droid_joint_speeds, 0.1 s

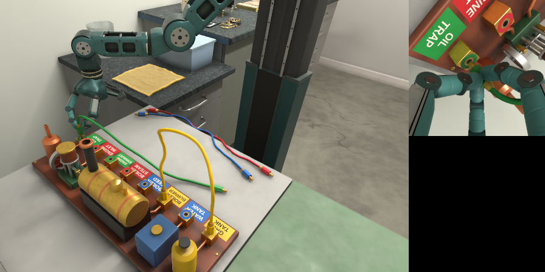R joints 36 37 54 0 -92 -62, 560 -253 84, 57 28 -77, 70 32 63, 3, tips 0 -1 144, 12 7 150, -12 7 150. Torso joints 833. Base. Camera 806 468 581, -59 -53 -61, -69 72 5

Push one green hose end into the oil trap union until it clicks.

[0.01, 0.06, -0.22, 0.02, 0.13, -0.02, 0.88, 0.000, 0.000, 0.000, 0.000, 0.000, 0.000, 0.000, 0.000, 0.000, 0.000, 0.000, 0.000, 0.00]
